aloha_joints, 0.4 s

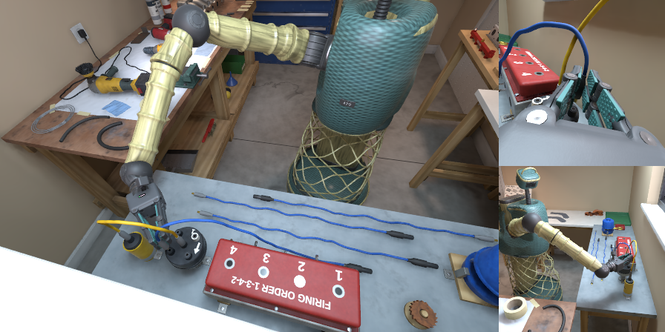R joints 121 31 21 73 72 -59 50, 997 -230 1014, 47 88 0, 88 -47 0, 13. Torso joints 503. Base. Camera 1038 97 1536, -49 -37 -79, -52 85 -8
[2.117, 0.544, 0.362, 1.283, 1.251, -1.030, 0.872, 0.12, 0.503, 0.000, 0.000, 0.000]

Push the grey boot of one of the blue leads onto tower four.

[2.094, 0.542, 0.357, 1.276, 1.269, -1.047, 0.853, 0.00, 0.503, 0.000, 0.000, 0.000]
